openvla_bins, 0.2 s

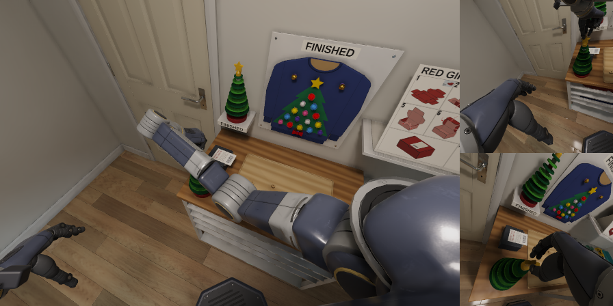R -139 -13 735, 0 64 77, 74 -51 43, 14, tips 12 33 125, 24 59 125, 6 65 125, -10 43 56, -22 42 51. L -363 238 438, 24 55 80, 37 71 -60, 96, tips 15 12 123, 21 -106 124, 4 -106 125, -13 -107 122, -28 -104 102. Base. Head -22 50. Camera 855, 0 -64 -77

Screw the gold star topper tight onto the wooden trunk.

128 124 122 128 128 128 82 129 124 128 128 133 128 128 130 128 128 127 132 128 127 131 128 128 128 128 128 128 255 128 128 128 128 128 128 128 128 128 128 128 128 128 128 128 128 128 128 128 128
